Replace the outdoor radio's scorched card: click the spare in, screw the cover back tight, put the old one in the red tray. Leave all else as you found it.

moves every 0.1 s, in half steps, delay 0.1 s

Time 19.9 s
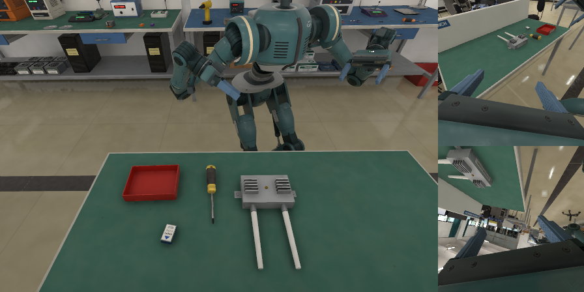C543 R515594411579551465511543589110e457622478 L626594434442546433436526573110e677629513

hold
R500496500 L500496500
R500486500e500486500 L500486500e500486500
R500472500e501470502 L500472500e499470502
R500460500e501460502 L500460500e500460500
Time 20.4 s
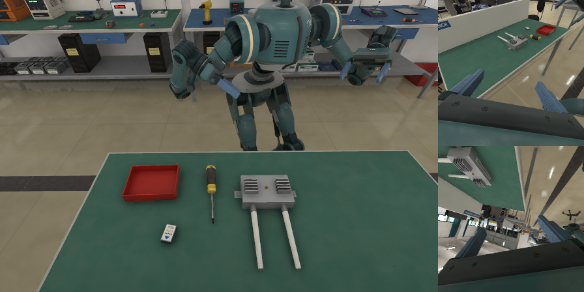C543 R515590411579551465511543589110e457619478 L626591434442546433436526573110e678625513

R500452500e496454495 L500450500e503454495
R500448500e496454493 L500448500e504454493
R500454500e499456496 L500454500e501456496
R500460500e500460500 L500460500e498460501
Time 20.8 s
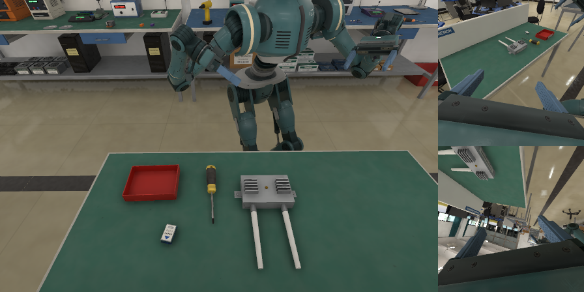C543 R515580411578551465511543589110e456609477 L626580434442546433436526573110e678615511

R500462500e501460502 L500462500e499460502
R500462500e501462502 L500462500e499462502
R500460500e500460500 L500460500e501460502
R500460500e500460500 L500460500e500460500
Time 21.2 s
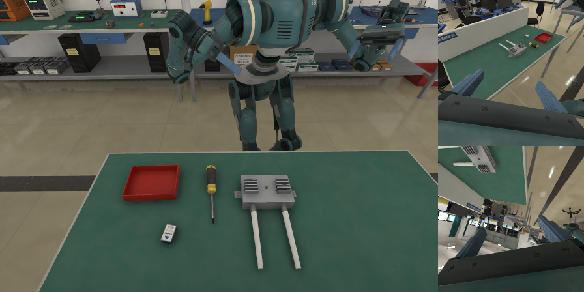C543 R515571411579551465511543589110e456600477 L626571434442546433436526573110e678606512

R500460500e500460500 L500462500e501460502
R500460500e500460500 L500460500e500460500
R500464500e501462502 L500464500e499462502
R500474500e505468509 L500472500e496468509
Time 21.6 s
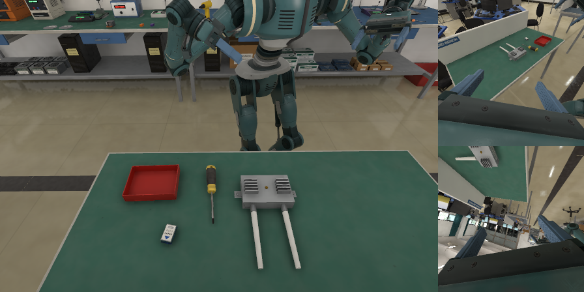C543 R515562411579551465511543589110e456591477 L626563434442546433436526573110e678598512

R500488500e504482507 Le496482509
hold
hold
hold
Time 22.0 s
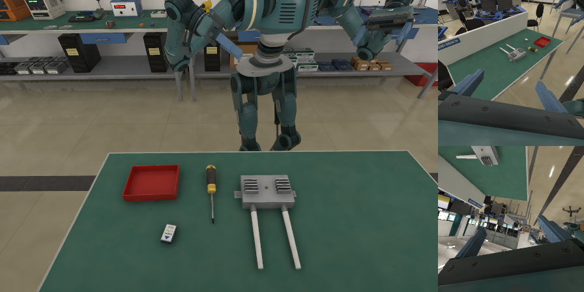C543 R515561411578551466511543589110e457589479 L626561434442546433436526573110e677596513

hold
hold
B503501495
B509504485
B516508473
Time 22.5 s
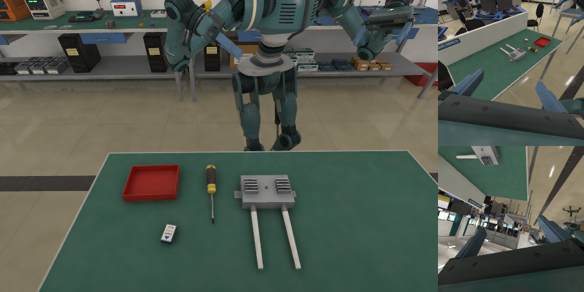C543 R514561411578551465512543589110e457589479 L625561433441546433437526573110e679596510

L501500498 B523511461
B530513450
B536515441
B540516435
